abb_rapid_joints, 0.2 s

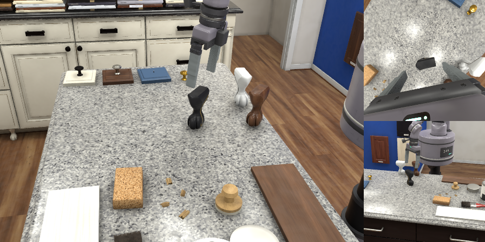R joints 56 50 80 -19 50 19, 339 -496 168, 1 -14 -99, -100 -9 0, 110. Torso joints 313. Camera 1124 -30 563, -71 -48 -51, -57 82 2
MoveAbsJ [56.4,49.9,80.0,-18.9,50.4,19.2], vmax, fine, tool0;
g_MoveTo 110.0;
Set_torso [313.3];

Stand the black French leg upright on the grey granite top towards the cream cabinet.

MoveAbsJ [56.7,52.0,79.3,-18.5,48.7,19.0], vmax, fine, tool0;
